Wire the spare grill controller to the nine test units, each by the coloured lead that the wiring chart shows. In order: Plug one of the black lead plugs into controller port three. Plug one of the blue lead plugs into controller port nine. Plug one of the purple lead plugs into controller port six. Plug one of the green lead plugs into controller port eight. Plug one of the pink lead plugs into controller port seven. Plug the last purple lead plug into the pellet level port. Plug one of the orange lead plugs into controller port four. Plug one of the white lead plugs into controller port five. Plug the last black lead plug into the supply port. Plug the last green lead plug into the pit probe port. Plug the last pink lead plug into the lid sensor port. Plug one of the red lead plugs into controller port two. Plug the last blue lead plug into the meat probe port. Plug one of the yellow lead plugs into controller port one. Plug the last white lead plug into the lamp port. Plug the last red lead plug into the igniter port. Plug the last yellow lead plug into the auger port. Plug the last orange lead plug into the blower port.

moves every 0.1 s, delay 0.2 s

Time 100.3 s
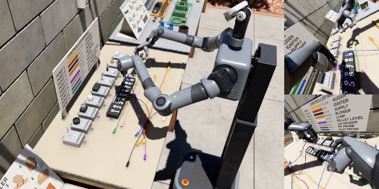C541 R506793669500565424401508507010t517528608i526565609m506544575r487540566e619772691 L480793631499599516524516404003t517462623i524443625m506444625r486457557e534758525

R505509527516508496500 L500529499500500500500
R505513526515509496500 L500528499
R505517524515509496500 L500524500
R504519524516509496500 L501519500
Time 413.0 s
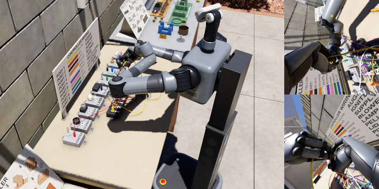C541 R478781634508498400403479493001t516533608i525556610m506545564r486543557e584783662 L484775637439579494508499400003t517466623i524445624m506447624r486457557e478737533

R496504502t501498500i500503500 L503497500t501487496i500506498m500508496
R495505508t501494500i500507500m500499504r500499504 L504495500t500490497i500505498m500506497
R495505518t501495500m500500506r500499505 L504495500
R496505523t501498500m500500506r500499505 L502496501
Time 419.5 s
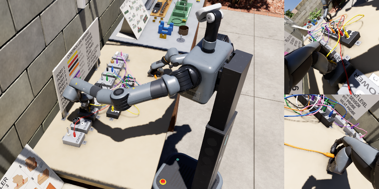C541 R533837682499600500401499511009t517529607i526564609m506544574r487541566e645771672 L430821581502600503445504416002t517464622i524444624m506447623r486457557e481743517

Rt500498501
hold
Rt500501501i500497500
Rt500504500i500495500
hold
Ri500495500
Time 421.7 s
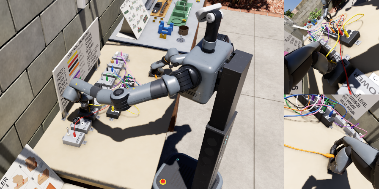C541 R533837681499600500401499511002t517532607i525556609m506544565r487541558e645771672 L430821581502600503446504416002t517464622i524444624m506447623r486457557e481743517

R498483501496499501500t502511496i499491495r500501499 L500500500t500501500i500499500m500499500
R499476501494499501500m500501499 Lt500501500i500499500
R496472498490498501500i499490495 L500498500t500502499i500498499m500498499
R492471495486497502500r500500499 L500492500t500502500i500498500m500498500
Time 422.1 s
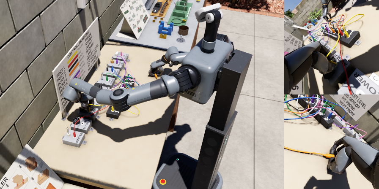C541 R533834681498600498401499510000t516533607i525556609m506544565r487542558e645768673 L430821581502600503446504416004t518465623i524443625m506446624r486457557e481743516

R486471491483496503500m500500499 L500480500t500506500i501493500m500492500r500501502
R482473488482496502500t503510495i499490494 L501469500t500508500i501492500m500488500r500501505e498482490
R481474486481496502500 L502459501t499506501m500490501r500502506
R480475485481496503500 L503454502500499501500t499502501r500502506
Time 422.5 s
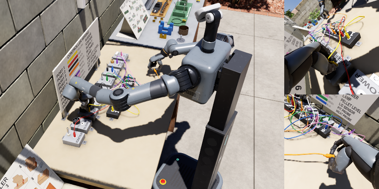C541 R529822679496598479400498507000t516534607i525555609m506545564r486543557e644760680 L430817581502600503446504416011t517469623i525439625m506443624r486457557e481741515

R480475485482496503500 L509455508500497503500r500501505
R480474484482496503500 L516458515501495505500i500499500
R480474485481496503500 L523461521502493506500r500500502
R480476485481496503500 L527464525502492508500e509476480
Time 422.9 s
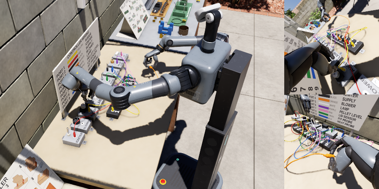C541 R521811672496588453400496502000t516534607i525555609m506545563r486543557e636761684 L431798583500600503447502415025t517474624i525433624m506433625r487460565e482731508

R479479484481496502500 L529466528502492509500e508476484
R478482483482496502500 L530467528502492509500e507479488
R476485481482496503500 L530469529503491509500e505482493
R474487480482496503500 L530472529503490509500
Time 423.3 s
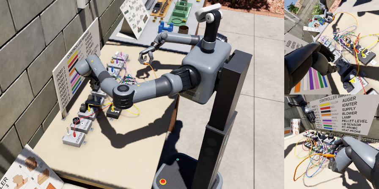C541 R512800664496571430400493498000t516534607i525555609m506545563r486543557e626766684 L442782593487599504457498410025t517474624i525432624m506433625r487460566e485721499

R474489479482496503500 L532477531502490510500
R473489478482496503500 L535482533502489511500
R474489479482497502500 L537486536503489512500
R474489480482497502500 L537488537504489512500
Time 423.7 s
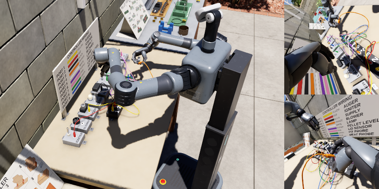C541 R501793654499549413401488494000t516534607i525555609m506545563r486543557e613773680 L454770606472596504471495404025t517474624i525432624m506433625r487460566e487715497

R474490479482497503500 L537489536503489512500
R474490478482496503500 L536488536503488512500
R475489479482496502500 L534488535504489512500
R477490481484497502500 L532489533504490511500e491506552
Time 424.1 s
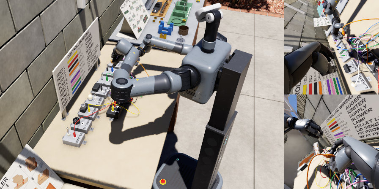C541 R489787644503524403402483493000t516534607i525555609m506545563r486543557e599779674 L470764622454589501489495401025t517474624i525432624m506433625r487460566e482718508

R482493486488498502500 L525491525502492509500
R489495490492499501500 L517494516501495506500
R495497495 L508497507
L502499501
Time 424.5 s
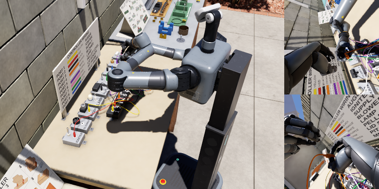C541 R480782636508501400403479492000t516534607i525555609m506545563r486543557e586781666 L482759635441580496504498400025t517474624i525432624m506433625r487460566e477721529

R500500499
R500500500500500500500 L500500499500500500500
L500500500
hold
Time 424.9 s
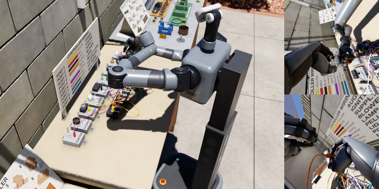C541 R478781634508498400403478493000t516534607i525555609m506545563r486543557e584782665 L484758637439579496506499400025t517474624i525432624m506433625r487460566e477721532

hold
L499506500
L499513500
L498521500500499501500
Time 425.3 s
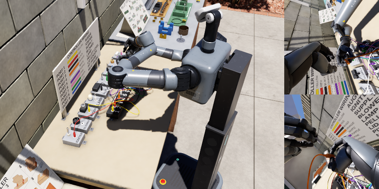C541 R478781634508498400403478493000t516534607i525555609m506545563r486543557e584782665 L484758637439579495506499400025t517474624i525432624m506433625r487460566e477721532

L497526500
L498526500500500501500
L499523500500500501500
L500517500
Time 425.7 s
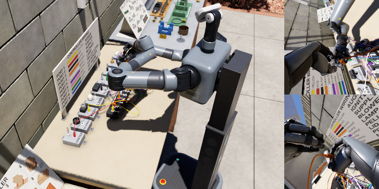C541 R478781634508498400403478493000t516534607i525555609m506545563r486543557e584782665 L483767637438579495507499400025t517474624i525432624m506433625r487460566e477726532

L502513500
L502509500
L501507500
hold
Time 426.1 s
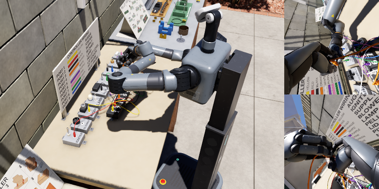C541 R478781634508498400403478493000t516534607i525555609m506545563r486543557e584782665 L483774637438578495507499400025t517474624i525432624m506433625r487460566e477730533

hold
hold
Lt500495500i500504500m500505500
Rt504510496
Lt500495500i500504500m500505500
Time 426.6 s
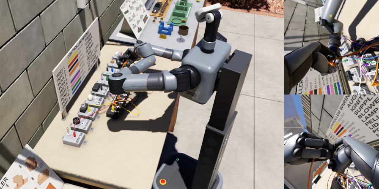C541 R478781634508498400403478493000t516534607i525555609m506545563r486543557e584782665 L483776637438578495507499400025t517474624i525432624m506433625r487460566e477731533

Lt500495500i500504500m500505500
Lt500496500i500504500m500505500
L501500500t500501500i500504500m500505500
Lt500501500i500504500m500505500
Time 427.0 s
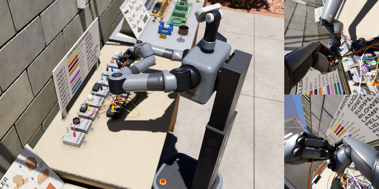C541 R478781634508498400403478493000t517534607i525555609m506545563r486543557e584782665 L483776637438578495507499400014t517468624i525437624m506439625r487460566e477731533

Li500505500m500505500
Lt500498500i500501500
Lt501492498i500502499m500502498r500500499
Lt502486496i500504498m500504497r500500497
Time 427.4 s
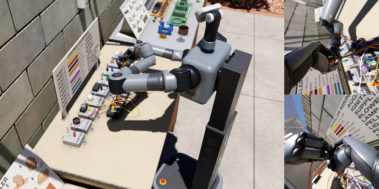C541 R478781634508498400403478493000t517533607i525555609m506545563r486543557e584782665 L484776637438578495507499400009t516469624i525441625m506445625r487460566e477731533

Lt502482494i499507497m500507496
Lr500500497
Lm500509496r500500497
Lt501489497i500504499m500507497r500500497
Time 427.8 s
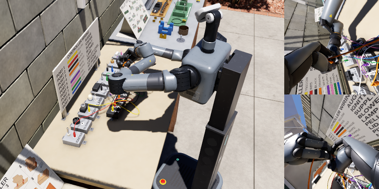C541 R478781634508498400403478493000t517533607i525555609m506545563r486543557e584782665 L483776637438578495507499400005t517465623i524443624m506445625r487460564e477731533

Lr500500497
Lr500500497
hold
Lr500499498
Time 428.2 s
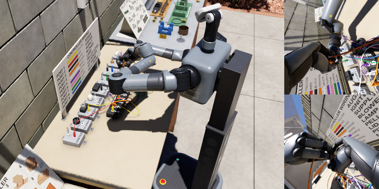C541 R478781634508498400403478493000t517533607i525555609m506545563r486543557e584782665 L483776637438578495507499400005t517465623i524443624m506445625r487460560e477731533

Rt502505498i500495497
R499500500t500501500i500499500
Rt500499500i500501500 Lr500499499
R499500500t500499500i500502500
R498502500t500498499i500502499 L501498500
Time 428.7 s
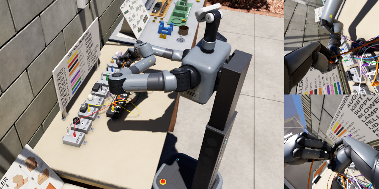C541 R478781634508498400403478493002t517532608i525556609m506545563r486543557e584781664 L484776637438578495507499400004t517465623i524443624m506445625r487459558e477731533

R496504501t501498500i500503500 L503496500
R495506508t501494500i501507500m500499504r500499504 L504495500
R495506518t501496500m500500506r500498506 L504496500e500496503
R496504524t500498500m500500506r500498507 L502497500e500496502
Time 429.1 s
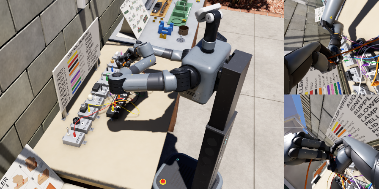C541 R477782635508498400403478493005t516530607i525558609m506545563r486543557e583781664 L484776637438578495507499400004t517464623i524443624m506445625r487458557e477731533

R497503524500500501500t500502500m500500506r500499505 Le500497501
R498502516m500499505r500500504 Lt499490497m500508496r500499500
R499500507m500499504
hold
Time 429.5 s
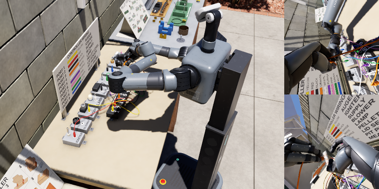C541 R475784644508498400403478493011t517527608i526564609m506544571r487540564e577777665 L485774637438578495507499400004t517464623i524443624m506445625r487458557e477730534

Rm500500501 L501500500
hold
R501500501501500500500 L498500497500501500500
R501500503503500500500 L493500490500502498500
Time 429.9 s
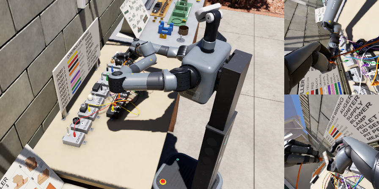C541 R475784646508498400403478492009t517528608i526564609m506543574r487541566e576776666 L485774637438578495507499400004t517465623i524443624m506445625r486457557e477730534

R504500506507501499500 L486501479500503495500
R508499509512502498500 L479504468500505492500
R511499511514503498500 L473504460500507490500
R512498512515503498500 L471504456499508490500t500489496
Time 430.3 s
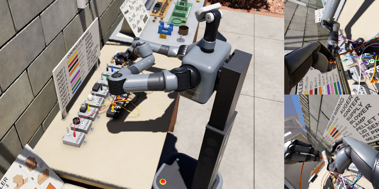C541 R476785647508503400403478492009t517528607i526564609m506544575r487541566e578775667 L482775633440580496504499400004t517465623i524443624m506445625r486457557e477729526

R512499514516503498500e522493518 L470504455499508489500t500487495i500505498m500509495e521472445
R512499515516504498500e522491519 L469505456499508489500t500485495i500506498m500510495e523469454
R512500515515504497500 L469505457499508489500t500485495
R513499515515503497500 L469505457499508489500m500510495
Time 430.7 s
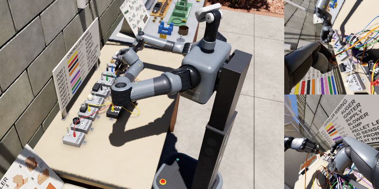C541 R480785653504525403402483492009t517528607i526564609m506544575r487541566e587774675 L470777615453588502493498400003t517464623i524443624m506445624r486457557e484720501

R512499514516503498500 L469505456499508489500
R511500513516503498500 L469506456499508489500
R512500513515503497500 L470508457499508489500
R512500513515504497500 L471511457499508488500
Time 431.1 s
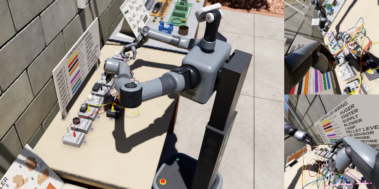C541 R485786660500547412401488494009t517528607i526564609m506544575r487541566e596770681 L458780595469595506480500402003t517464623i524444624m506445624r486457557e494710488

R511500513516503498500 L471513458499508488500
R511499513516503498500 L471514459499508489500
R511499513515503497500 L472515459499509489500
R511500512515503497500 L472516459499508489500
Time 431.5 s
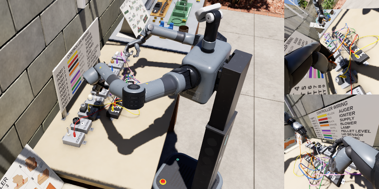C541 R490786667497566425400492497009t517528607i526564609m506544575r487541566e603765686 L445784577486599508470504405003t517464623i524444624m506445624r486457557e496710486

R512501512516503498500 L474519463499507491500
R512501513516503498500 L478524469499506493500e485519519
R511500513516504497500 L486530480499504495500e487517519
R511500512515504497500 L493537490t502483494i499507497m500509496
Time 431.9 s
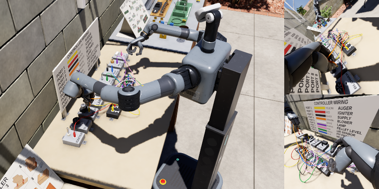C541 R495787673497582443400496500009t517528607i526564609m506544575r487541566e610759690 L434791559503600509459509409003t517464623i524444624m506445624r486457557e491717491

R512500512515503498500 L497540496
R512501512516503498500 L498537499499500500500
R512501512516503497500 L496529501t502486495i500506498m500508496
R511501512515503497500 L493520502t501489497i500505499m500507497
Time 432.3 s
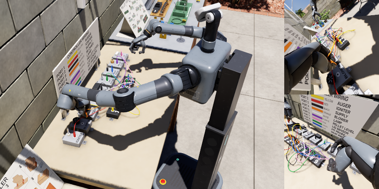C541 R500787680497593464400499505009t517528607i526564609m506544575r487541566e616753692 L430807554508599509456511411003t517464623i524444624m506445625r486457557e486726498

R510502512515503497500 L489511504
R510501511515503498500 L486504505
R509501509512503498500 L487500504t501488496m500508497
R507501507508502498500 L492499502
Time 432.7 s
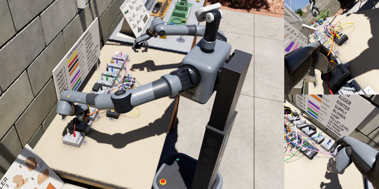C541 R505788686499599487400501509009t517528607i526564609m506544575r487541566e620749693 L427816554508599508456511411003t517464623i524443624m506445625r486457557e484733504

R504501504505501499500 L496500501
hold
L500500499
hold
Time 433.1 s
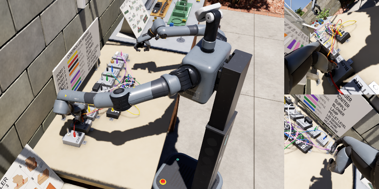C541 R508788690501600501401501512009t517528607i526564609m506544575r487541566e622747693 L423816556508599508456511411003t518464623i524443625m506445625r486457557e482735509

L500500500
hold
hold
L499502500501500500500
L499503500502500500500
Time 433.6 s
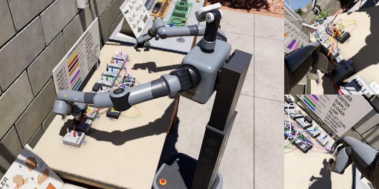C541 R508789690501600501401501512009t517528607i526564609m506544575r487541566e622747693 L423816556508599508456511411003t518464623i524443625m506445625r486457557e482735509

L499503500
L499503500501500500500
L499503500
L500503500
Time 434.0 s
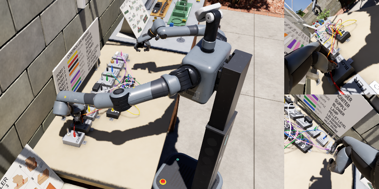C541 R508788689501600501401501512009t517528607i526564609m506544575r487541566e622747693 L423817556508599510456512411003t518464623i524443625m506445625r486457557e482736510

L500503500
L500504500
L500504500
Lt500486495i499508497m500509496
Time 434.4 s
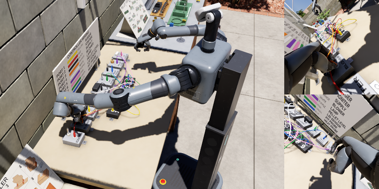C541 R508788689501600501401501512009t517528607i526564609m506544575r487541566e622747693 L423819556508599510456513411003t518464623i524443625m506445625r486457557e482738511

L500503500t501484494m500509495
Lt501482494i499509497m500510495
hold
hold
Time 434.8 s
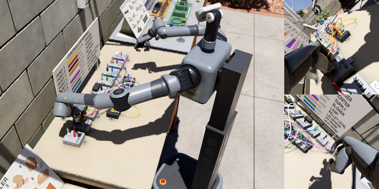C541 R508788690501600501401501512009t517528607i526564609m506544575r487541566e622747693 L423819556508599510457513411002t518463623i524443624m506446625r486457557e482738512

L501505500t501480492i499511496m500512494
L501508499t501479492
L500510499
L500512499
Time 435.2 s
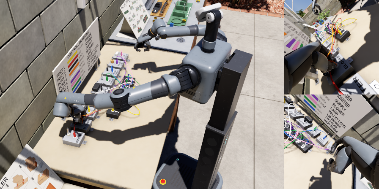C541 R508788689501600501401501512009t517528607i526564609m506544575r487541566e622748693 L423819556507599510457513411002t518463623i524443625m506446625r486457557e482738512

L501513499
L501514499
L500512499
R498500500
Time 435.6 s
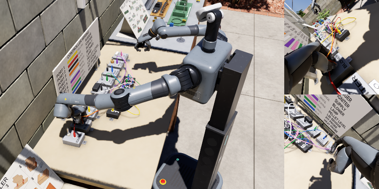C541 R509788690501600501401501512009t517528607i526564609m506544575r487541566e622747693 L423821556507599511456513411001t518463623i524443625m506446625r486457557e482739513

hold
hold
L500505500500500500500e499497499
Re500498501 L500501501t501487494i500506497m500506496r500501502
L500500501t499500499i500497499m500495499r500501505
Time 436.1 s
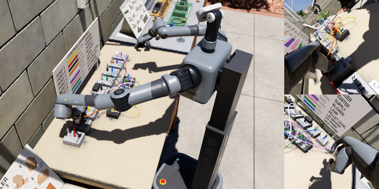C541 R509788689501600501401501512009t517528607i526564609m506544575r487541566e622747693 L423821555507599511456513411001t518463623i524443625m506446625r486457557e482740513

Lt499510500i501490500m500488500r500503507
L500497501t498512501i501490500m500487500r500502507
L500492501t499511501i501492501m500490501r500501505
L500483500t500505500i500497500m500496500
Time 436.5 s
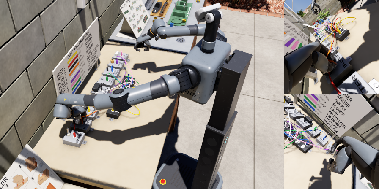C541 R508788689501600501401501512009t517528607i526564609m506544575r487541566e622747694 L423821555507599511457513411008t518465623i525439624m506441624r487459562e481738512

L500473500t500501500
R500500499 L501464499m500501500
L502458498
L508458497
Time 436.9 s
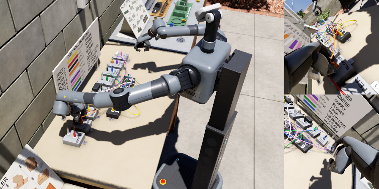C541 R508788690501600501401501512009t517528607i526564609m506544575r487541566e622747694 L422814556507599511456513411026t517475623i525432624m506432624r487460566e482734508

L516461496e512473475
L526469493e517470470
L534477489
L539483488
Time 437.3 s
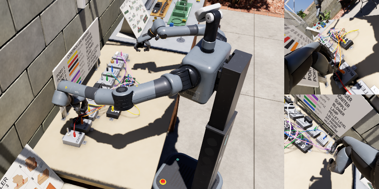C541 R508788690501600501401501512009t517528607i526564609m506544575r487541566e622747694 L426797555507599511456512411026t517475624i525432624m506433625r487460566e486723498

L538488489
L529493492
R500500501 L519496495
L509499499
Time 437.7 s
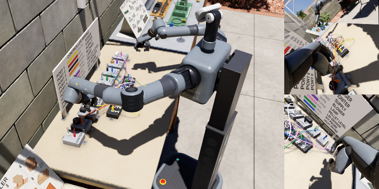C541 R508788689501600501401501512009t517528607i526564609m506544575r487541566e622747694 L442788550506599511457512411026t517475624i525432624m506433625r487460566e496713485

L502500500
hold
hold
R507499501t500497500i500503500 L507499498t500503500i500497500m500496500
